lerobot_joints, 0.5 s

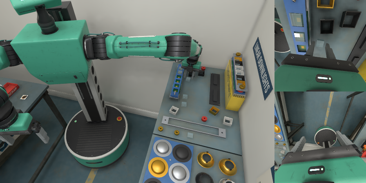R joints 109 11 -90 82 -72 96 -108, 577 39 1115, 0 0 -100, 0 -100 0, 110. L joints 117 55 99 101 -101 -57 3, 3 758 833, 0 0 -100, 44 90 0, 38. Torso joints 585. Base. Camera 880 430 1633, -69 -2 -72, 3 100 -6
{"right_j1.pos": 109.5, "right_j2.pos": 11.1, "right_j3.pos": -89.7, "right_j4.pos": 82.3, "right_j5.pos": -71.6, "right_j6.pos": 96.4, "right_j7.pos": -107.6, "right_grip.pos": 100, "left_j1.pos": 117.4, "left_j2.pos": 54.6, "left_j3.pos": 98.6, "left_j4.pos": 101.2, "left_j5.pos": -100.9, "left_j6.pos": -57.1, "left_j7.pos": 2.6, "left_grip.pos": 35, "t1.pos": 584.6, "forward.pos": 0.0, "left.pos": 0.0, "turn_left.pos": 0.0}

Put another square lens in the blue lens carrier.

{"right_j1.pos": 109.5, "right_j2.pos": 11.1, "right_j3.pos": -89.7, "right_j4.pos": 82.3, "right_j5.pos": -71.6, "right_j6.pos": 96.4, "right_j7.pos": -107.6, "right_grip.pos": 100, "left_j1.pos": 117.2, "left_j2.pos": 55.5, "left_j3.pos": 100.1, "left_j4.pos": 100.8, "left_j5.pos": -100.3, "left_j6.pos": -55.9, "left_j7.pos": 1.9, "left_grip.pos": 35, "t1.pos": 584.6, "forward.pos": 0.0, "left.pos": 0.0, "turn_left.pos": 0.0}
